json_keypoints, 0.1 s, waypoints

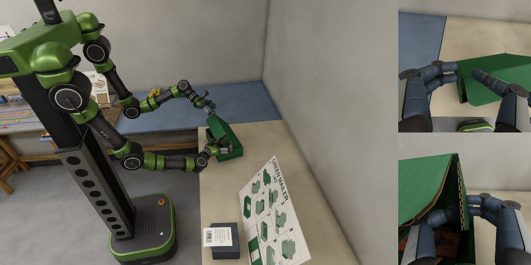R 693 -61 122, 98 21 4, 21 -98 0, 0, tips 0 -6 125, 12 9 130, -12 10 130. L 645 145 206, 76 -12 -64, -15 -99 0, 22, tips 0 20 130, 12 -19 131, -12 -19 130. Base. Camera 458 -985 992, 5 77 -63, 99 -14 -10
{"right": {"points": [575.4, -86.0, 117.1, 690.5, -51.0, 121.6, 694.7, -70.5, 121.6], "thumb": [0.0, -5.6, 124.9], "index": [11.5, 9.4, 129.6], "middle": [-11.5, 10.0, 130.2]}, "left": {"points": [553.8, 159.0, 282.2, 642.0, 124.1, 205.8, 648.3, 165.5, 205.7], "thumb": [0.0, 19.7, 129.6], "index": [11.5, -19.3, 130.5], "middle": [-11.5, -19.1, 130.4]}, "base": [0.0, 0.0, 0.000]}

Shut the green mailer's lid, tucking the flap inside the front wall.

{"right": {"points": [575.0, -86.6, 116.1, 690.0, -50.8, 119.8, 694.4, -71.1, 119.8], "thumb": [0.0, 1.9, 119.7], "index": [11.5, -0.9, 123.6], "middle": [-11.5, 0.1, 123.6]}, "left": {"points": [594.7, 116.3, 285.8, 678.6, 89.5, 201.5, 681.3, 132.2, 201.5], "thumb": [0.0, 19.9, 129.7], "index": [11.5, -19.7, 130.5], "middle": [-11.5, -18.9, 130.5]}, "base": [0.0, 0.3, 0.000]}
